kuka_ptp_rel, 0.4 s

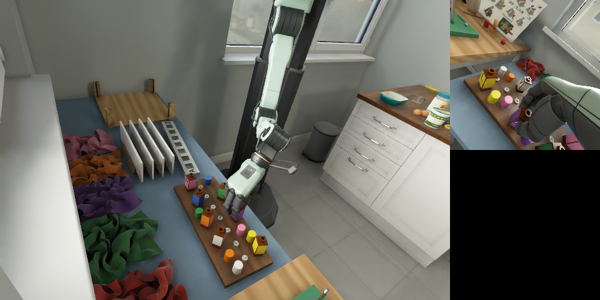R joints -15 19 96 -24 -83 35, 683 93 74, 3 -1 -100, 91 -41 3, 26, tips 20 34 149, 31 78 150, 8 79 150, -13 48 78. Torso joints 630. Base. Camera 1262 152 709, -79 -20 -58, -36 92 17

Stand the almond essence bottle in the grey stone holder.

PTP_REL {A1 0.19, A2 0.86, A3 2.69, A4 0.22, A5 -3.17, A6 -1.57}
GRIP(10.0)
SET_thumb({thumb_x 0.9, thumb_y 6.1, thumb_z -1.8})
SET_index({index_x -0.3, index_y -4.2, index_z -1.5})
SET_middle({middle_x -0.9, middle_y -4.0, middle_z -0.8})
SET_ring({ring_x 0.0, ring_y 0.1, ring_z -3.1})
